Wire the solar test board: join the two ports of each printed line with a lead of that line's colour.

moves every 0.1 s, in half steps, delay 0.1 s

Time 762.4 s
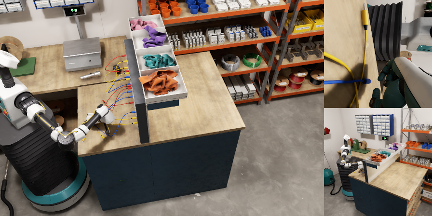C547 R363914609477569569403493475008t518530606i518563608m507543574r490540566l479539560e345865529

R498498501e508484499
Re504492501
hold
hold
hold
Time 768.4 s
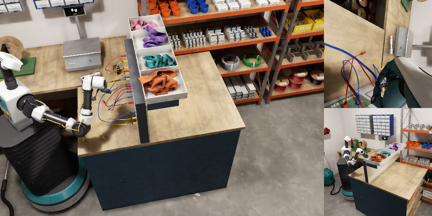C547 R401858624555579529428526565002t518535606i518558608m507545562r490543556l478542551e360873558

R563438509523558494500
R576450509528556494500
R588458508530554495500
R583470506528546496500
R566482506522534496500
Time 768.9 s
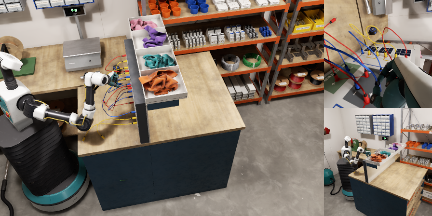C547 R421845626568572515470508595002t519535607i518558608m507545562r490543556l478542551e364872571

R539492503514520497500
hold
Rt501523484i505478483
R496496499t500519487i504482486m500501499r500501499l500501499
R496496501499500498500t499515491i503485490m500501498r500501498
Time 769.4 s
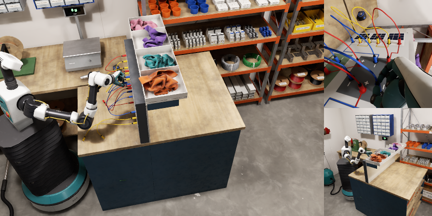C547 R428843626570570513482500598002t519535607i518558608m507545562r490543556l478542551e364873575

Rt498511493i502488492
Rt499511494m500499500r499500500
hold
hold
R497496499
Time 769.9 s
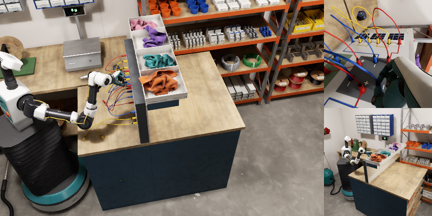C547 R429843626571569513482500598002t516535606i518558608m507545561r489544555l478543550e364873575

hold
hold
R498496501499500503500
R502496499500502506500
R502498499498502507500
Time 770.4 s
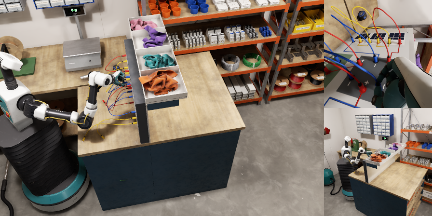C547 R429844626570570512482500598002t516535606i518558608m507545561r489544555l478543550e364873576

R504498499498502507500
R503496501
R503496501
R504496501
R507496502
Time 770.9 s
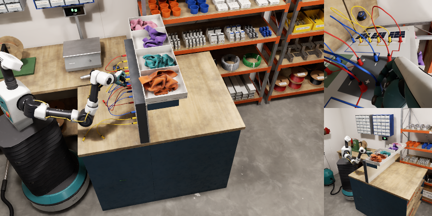C547 R430844626567573511484500599002t516535606i518558608m507545561r489544555l478543550e365872579

R505496502
hold
hold
Rt502511495m500500501r500499501l500499501
hold
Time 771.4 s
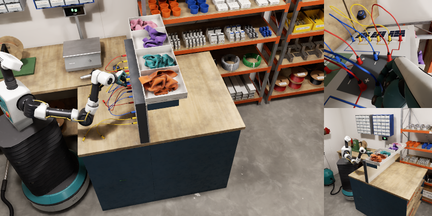C547 R432844626567573511484500599002t516535606i518558608m507545561r489544555l478543550e365871581

R498494501501502502500
R500494500499502504500l501500500
R503494501
R504496501t502512494i503487491
R504496501t501515492i503485489
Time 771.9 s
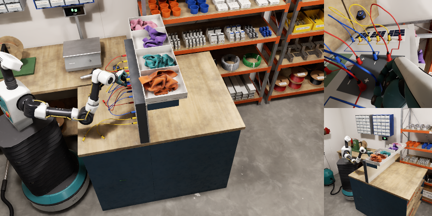C547 R432844626566575510484500599002t517534606i518558608m507545562r489543556l478542551e365870582

R506498500t502518490i504483487
Rt502520488i505481486
Rt502523486i504479483
Rt503525484i505477482
hold
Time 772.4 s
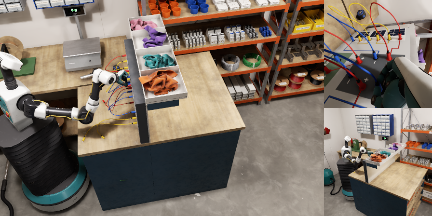C547 R433844627566575510484500599002t517534606i519558608m507545562r489543556l478542551e365870583

Ri505477481
hold
hold
Rt501514493i502487492
R497498499501500497500t500500499i500499500
R493498498503500484500t500497500i499502500
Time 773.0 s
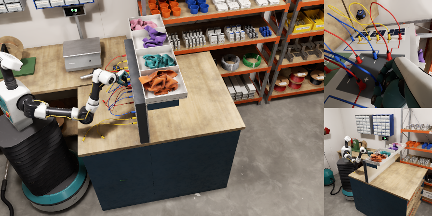C547 R433844626566574510485500599001t517535606i521558608m507545562r489543556l478542551e365870583

R489500500505500466500t500495501i499504500
R487500498506498457500t500494501i499507500m500499503r500499502l500499501
R487498498508498457500t500497500i499505500m500498507r500499504l501497503
R487498498508498457500m500498507l500499504
R489500500508498457500m500499507r500499506l501499503
